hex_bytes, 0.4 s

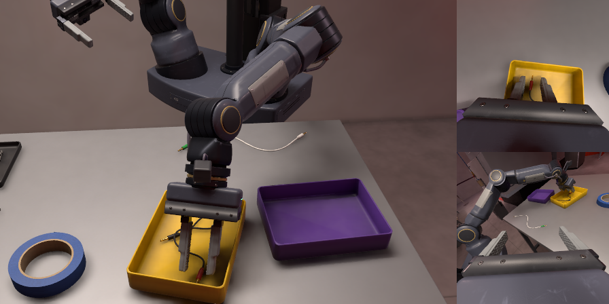R -260 348 976, 77 38 -51, -61 22 -76, 110. L -42 538 472, -10 80 -60, -99 0 17, 31. Camera 571, 1 57 82, 100 -1 0

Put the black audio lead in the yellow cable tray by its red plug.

8008008008008008000008FE8014368019488055C5
